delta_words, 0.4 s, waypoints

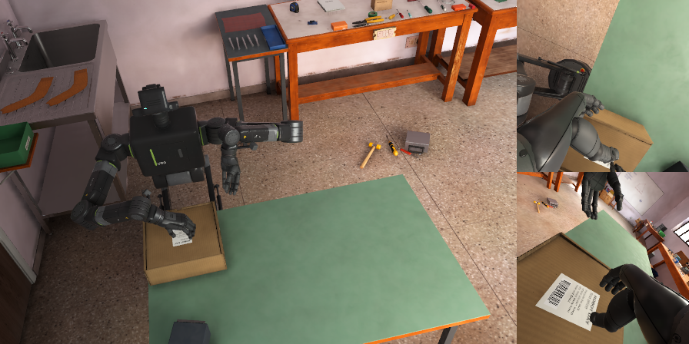R -407 1354 1126, 6 100 1, 98 -6 18, 50, tips 14 13 124, 21 79 125, 4 78 125, -13 78 122, -28 80 110. L -218 1281 1273, -24 57 -79, -16 -82 -55, 79, tips 14 0 125, 21 -94 126, 4 -94 125, -13 -94 122, -28 -95 107. Base. Camera 1499, -6 68 73, 100 8 0

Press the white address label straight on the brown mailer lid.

R left 65 up 41 away 1 tipnear 1 cw 9 tipright 6 open 29t501486500i500515500m500516500r500517500l501515497 L right 7 up 7 away 1 open 1t500500500i500500500m500500500r500500500l500500500 B500500500
